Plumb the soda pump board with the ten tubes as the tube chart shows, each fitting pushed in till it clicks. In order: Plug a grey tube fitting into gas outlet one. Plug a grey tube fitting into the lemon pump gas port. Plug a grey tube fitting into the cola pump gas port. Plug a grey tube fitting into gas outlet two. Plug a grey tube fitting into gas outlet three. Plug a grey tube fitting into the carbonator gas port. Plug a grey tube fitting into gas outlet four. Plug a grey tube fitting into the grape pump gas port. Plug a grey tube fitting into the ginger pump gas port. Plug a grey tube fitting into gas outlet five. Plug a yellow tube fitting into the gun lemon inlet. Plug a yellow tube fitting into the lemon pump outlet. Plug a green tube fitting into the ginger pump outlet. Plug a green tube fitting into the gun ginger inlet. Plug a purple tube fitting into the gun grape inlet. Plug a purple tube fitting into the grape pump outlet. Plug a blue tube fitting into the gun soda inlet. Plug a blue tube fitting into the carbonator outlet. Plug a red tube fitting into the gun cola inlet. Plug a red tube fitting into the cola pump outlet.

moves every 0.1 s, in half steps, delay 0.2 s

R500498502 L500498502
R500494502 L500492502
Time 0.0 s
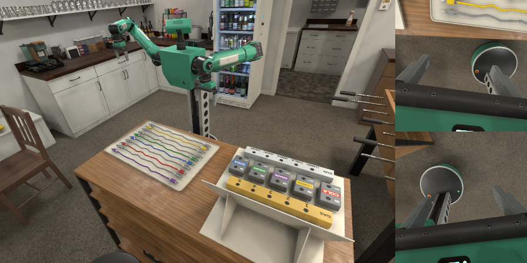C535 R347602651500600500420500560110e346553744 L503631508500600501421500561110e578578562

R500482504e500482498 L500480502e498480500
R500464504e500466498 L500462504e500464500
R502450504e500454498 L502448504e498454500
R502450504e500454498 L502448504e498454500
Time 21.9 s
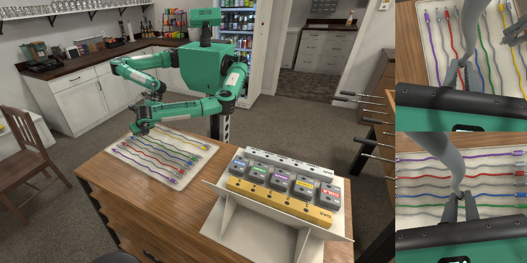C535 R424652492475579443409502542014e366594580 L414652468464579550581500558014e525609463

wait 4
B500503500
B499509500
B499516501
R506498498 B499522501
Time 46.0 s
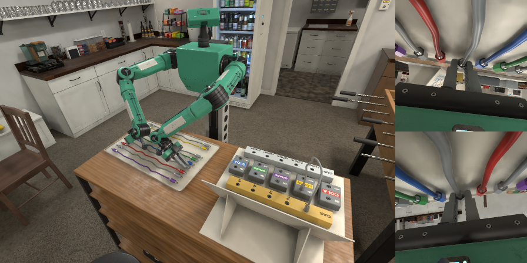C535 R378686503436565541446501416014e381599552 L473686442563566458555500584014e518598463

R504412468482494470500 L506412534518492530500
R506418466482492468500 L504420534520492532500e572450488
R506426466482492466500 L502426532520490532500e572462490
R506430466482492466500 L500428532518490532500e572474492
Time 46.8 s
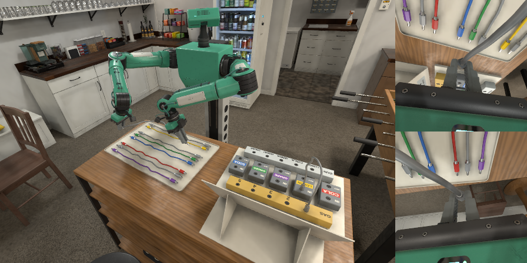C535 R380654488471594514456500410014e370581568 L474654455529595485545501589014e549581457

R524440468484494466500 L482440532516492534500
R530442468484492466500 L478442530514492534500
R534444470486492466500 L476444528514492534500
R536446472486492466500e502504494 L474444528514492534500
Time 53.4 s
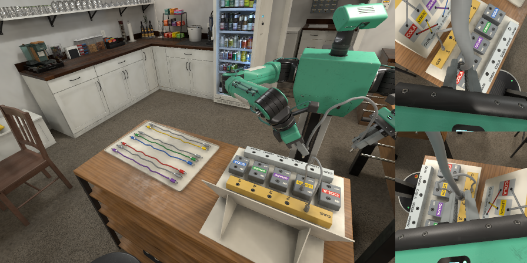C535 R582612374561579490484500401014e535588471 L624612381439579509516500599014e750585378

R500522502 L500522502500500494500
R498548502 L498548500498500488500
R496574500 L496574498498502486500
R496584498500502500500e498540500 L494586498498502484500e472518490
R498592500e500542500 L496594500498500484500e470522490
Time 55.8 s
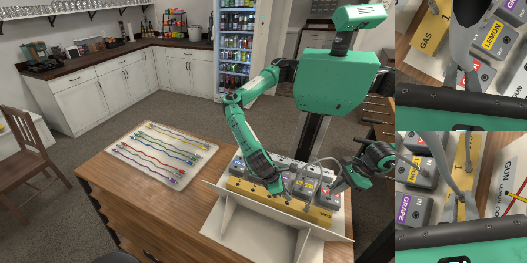C535 R581670373561579490483500401014e535617472 L623670380456590507516500599014e739604375

hold
R504506502 L500504502
R504514502 L500510502
R504518504 L502512502
R502516504 L502512502
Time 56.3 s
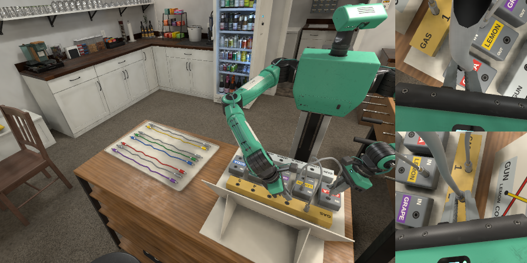C535 R581671373561579490483500401014e536617471 L623671380456590507516500599014e738604375

R502518504500500502500 L502514502500500498500
R500520502e508502494 L500518502
R500522502500500502500 L500522502500502498500
R502526502 L502528504
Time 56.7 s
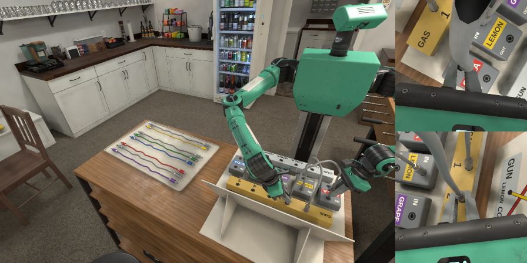C535 R581675373560579490483500401014e536619471 L623674380457590507516500599014e738606375

R502530502500500504500 L504530502500500496500
R502526502502500504500 L504526502e486504498
R500526502 L504524502
hold
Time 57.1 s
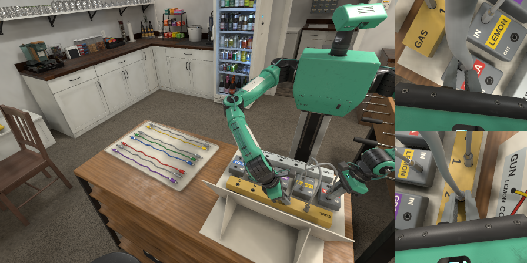C535 R581678373560579489483499401014e537620471 L622677380457590507517501599014e737607375

hold
hold
R502506502500500500500 L504504502500500498500
R502496502 L504496502502500500500
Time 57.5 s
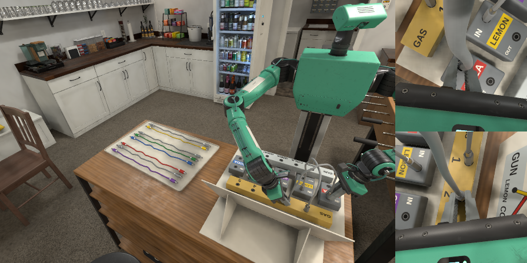C535 R581679373560579490483500401014e538620471 L622678380457590507517501599014e737607375

R502494502500500500500 L504494502
R502494502500502500500
hold
hold
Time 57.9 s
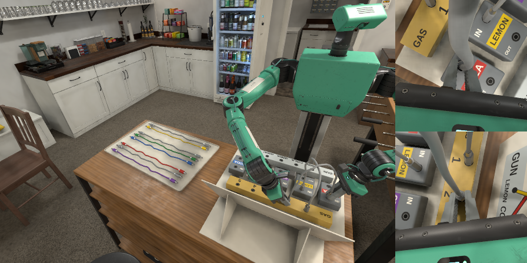C535 R581679373560579490484500401014e537620471 L622678380457590508517499599014e737607375

L502498504
hold
hold
hold
L502498502
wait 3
R502494502500500498513 L502498502500500500513
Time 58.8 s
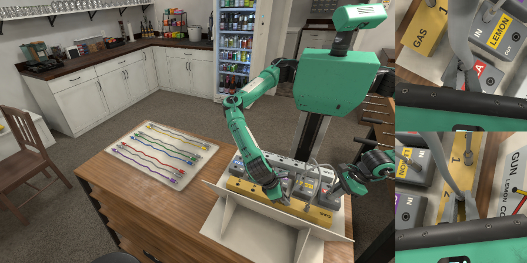C535 R581679373560579490483500401014e537620471 L622678380457590508517500599014e737607375

hold
hold
L500498502
hold
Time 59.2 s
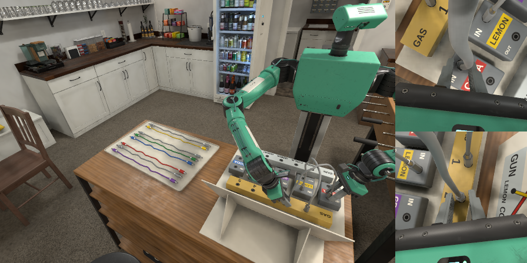C535 R581678373561579490483500401027e537620471 L623678380457590508517500599027e737607375

R490492504 L510490502
R476478506 L528476500
R464456508 L538452498
R462432510 L540430496
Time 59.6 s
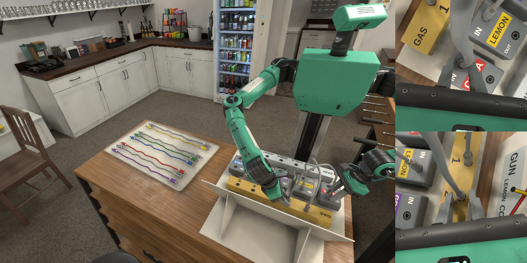C535 R579676373561579490483500401027e536619472 L625676379457590508517500599027e740606375

R470412508e488458502 L532412498
R482398506e490448502 L518400500
R490390504e494448498 L508390502
R494388502e498448496 L504388502500500500500
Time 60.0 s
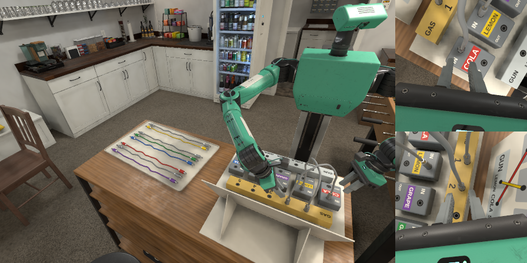C535 R573659375561579489483500401027e532611474 L632659378457590507517500599027e748599377

R498388504e502452490 L502388502e500454502
R500388504e506450490 L502390502e496454502
R500390502e506450486 L502392504e498452504
R498396502e510452488 L502398504e494458504
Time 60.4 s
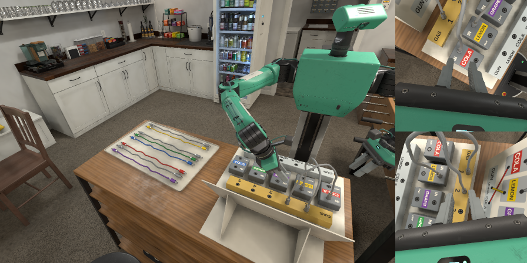C535 R572635375561579490483500401027e531600474 L632635378457590507517500599027e749589378

R500410502e512460488 L500410502e490468502
R500428502e512468488 L500430502e494474502
R500456504e510480488 L500456504
R500480504
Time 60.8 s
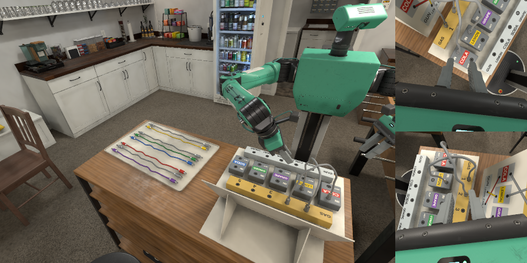C535 R571617375561579490483500401027e533590473 L633617378457590507517500599027e749581379

L500496502
hold
hold
hold
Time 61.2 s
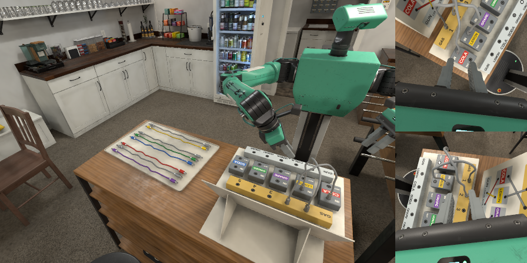C535 R571614375561579490483500401027e533589473 L633615378457590507517500599027e748579379

hold
R500500504
L502500504
hold
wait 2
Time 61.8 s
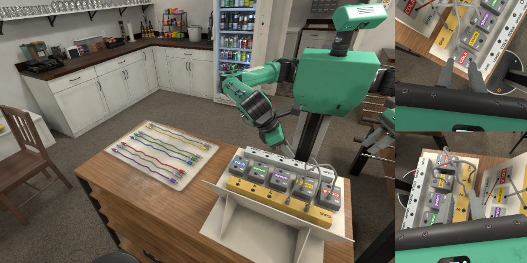C535 R571615375561579490483500401027e533589473 L633615378457590507517500599027e749580379

B500498500
B500494500
B501488499
B501481498
L494498504500500500500 B501474498
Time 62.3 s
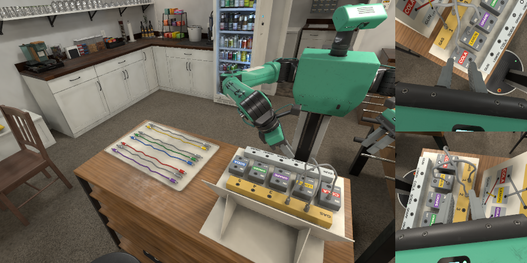C535 R570615376560579490483500401027e531589474 L632615379457590507517500599027e746580380

B502469498
B502463498
B502457497
L500498504 B502452497
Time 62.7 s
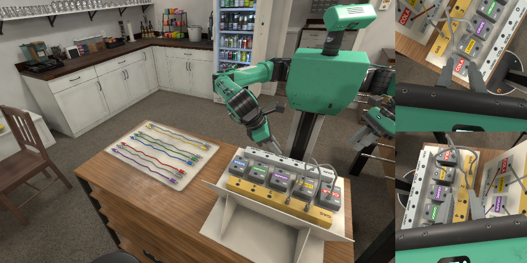C535 R558615382561579489482500402027e519589481 L620615384457590508518500598027e734580385

B503447496
B503443495
B503439495
B503436495
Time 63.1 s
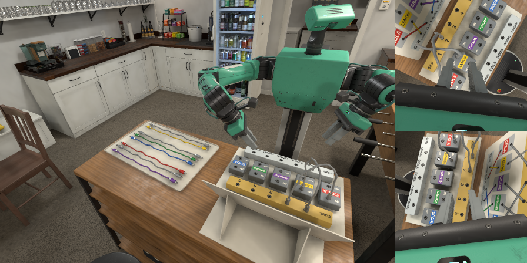C535 R542615390560579489482500402027e504589489 L603615393457590508519500598027e719580392

B503432495
B503429495
B503427495
B503426495
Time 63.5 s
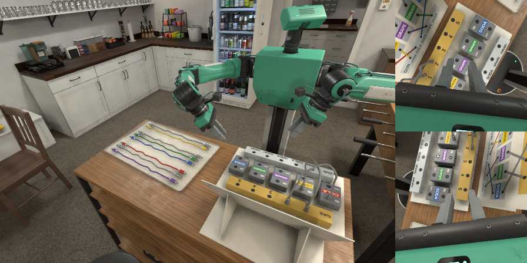C535 R512615406560579488480500402027e473589508 L573615408457590509520500598027e685580406

B503425495
B503425495
B504425494
B504426494
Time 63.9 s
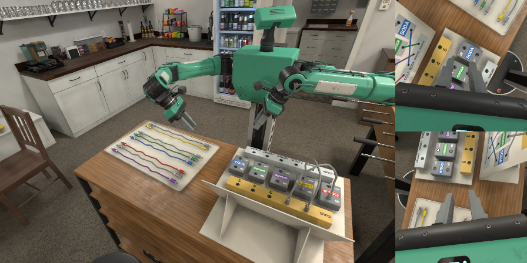C535 R482615423560579487478500402027e444589525 L543615424457590510522500598027e655580421

B503427495
B503429495
B503432495
B503435495
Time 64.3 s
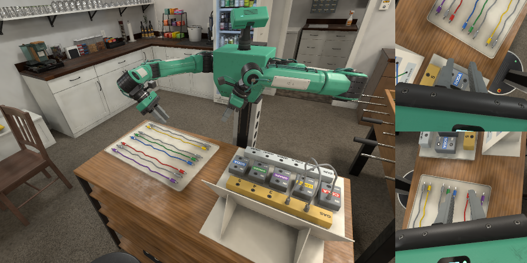C535 R452615440560579486477500403027e417589543 L514615440458590510523500597027e626580435

B503437496
B503441496
B503446496
B502451496
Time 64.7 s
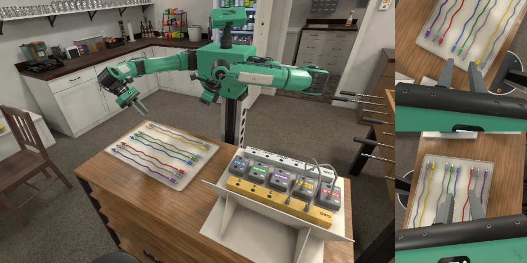C535 R426615456560579485476500403027e393589558 L488615454458590511525500597027e601580448

B502456497
B502461497
B502467497
B501473498
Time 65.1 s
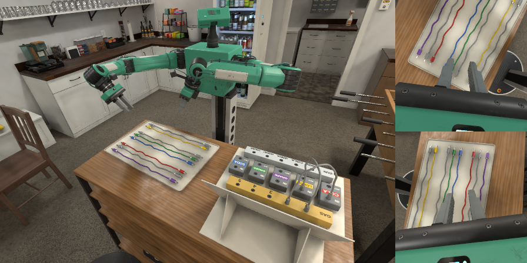C535 R407615468560579485475500403027e376589569 L469615466458590511526500597027e583580457

B501479499
R506498500 B501486499
B500492499
hold
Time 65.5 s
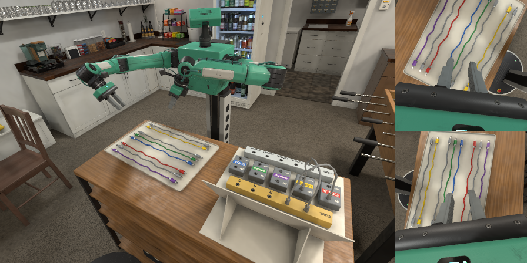C535 R397615474560579484474500403027e368589575 L459615472458590511526500597027e574580461

hold
hold
hold
hold
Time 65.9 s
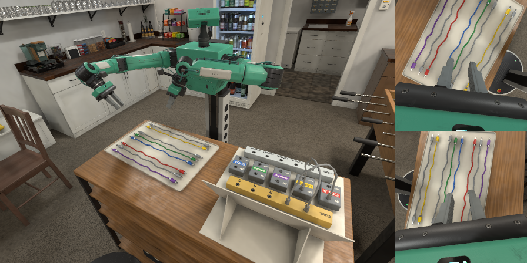C535 R396615475559579484474500403027e367589575 L458615472458590511526500596027e573580462

hold
hold
hold
R502510516502502508500 L512510508498502492500
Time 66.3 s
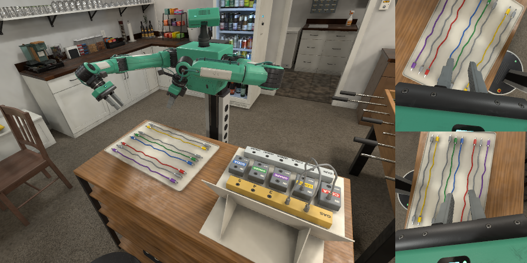C535 R396615474559579484474500403027e367589575 L458615472458590512526500596027e573580462

R500522530504504518500 L524522514496504484500
R500534544508506528500 L534534518494506478500
R500540552510506532500 L540540522492506472500
R500544556510506534500 L544544522490508470500
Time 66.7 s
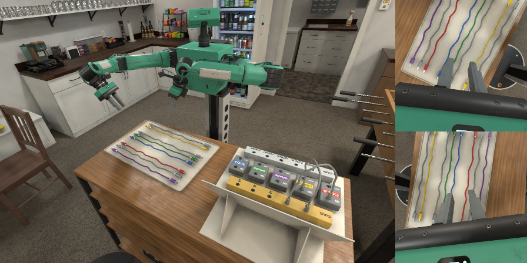C535 R396619479549586485471500404027e365588580 L462619474467594510529500596027e573579462

R498544556510508534500e488480526 L542544520490508470500
R502546556512508534500e492478522 L542546518490508470500
R502546558512506534500 L542546516490506470500
R502546560514506536500 L542548516490506468500
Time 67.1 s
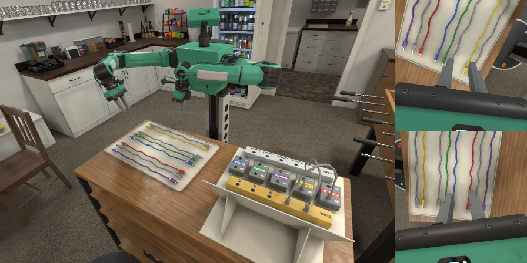C535 R397629491526596491466500406027e362584587 L471629477488599504534500594027e570578461

R504546560514508534503 L542548516490508468503e468492498
R506546560514508534500 L540546516488508470500
R506548562514506534500 L538546514488508472500
R506546562514506534500e508486488 L538548514488508472500
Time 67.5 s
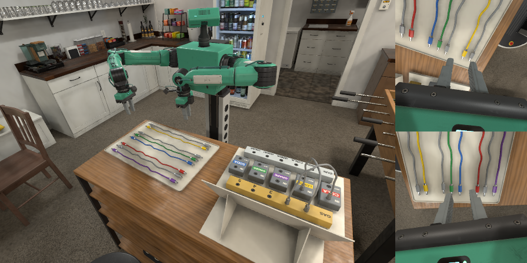C535 R397640503501600500461500408030e361582590 L480640480511599496539500592030e565577461

R508548562516508532500 L538550512486508470500
R510548564516508532500 L536550510486508470500
R510550564516508532500 L534550510486506472500
R510552566516508534500 L534552510486506472500
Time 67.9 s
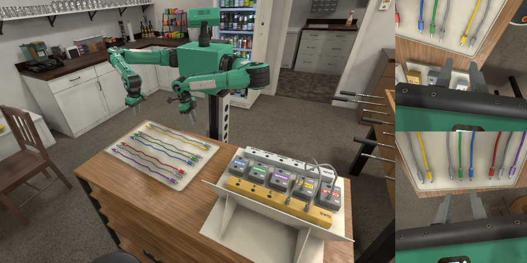C535 R399651516477597511456500410030e362580588 L488650482531594485545500590030e557578460

R514552566518506534500 L534552510486508472500
R516554566518506532500e524516452 L532554510486508472500
R516554564518508532500e526520450 L530556510484508472500
R516556566518508532500e530530446 L528556508484508472500e434528504
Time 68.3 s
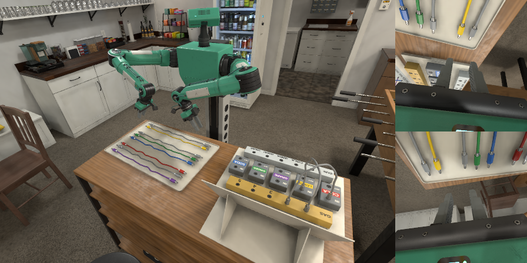C535 R401662530456586525451500413030e366582580 L495662484548584473549500587030e547583460

R518558566518508530500e534536444 L526558508484506474500e428518508
R518554560518506528500e542522438 L522554508486506476500e422508514
R516550552516506524500e544518442 L518550508488506480500e430518514
R514538538512504518500e532522458 L514538506490504484500
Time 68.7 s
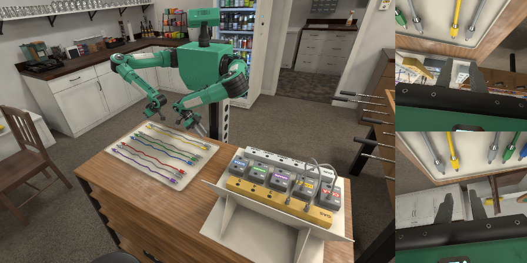C535 R405675543440570538447500415030e373588568 L500674485561569461554500584030e532587462

R512528526508504512500e520528474 L510528504492502490500
R508514514 L504514504496502496500
hold
hold
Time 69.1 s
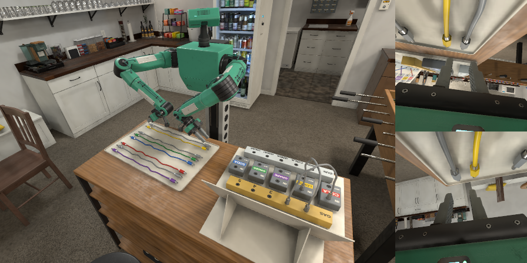C535 R407681549434561544444500417030e378592561 L502681485565562456556500583030e524591463

hold
R500498502
hold
L500498500
hold
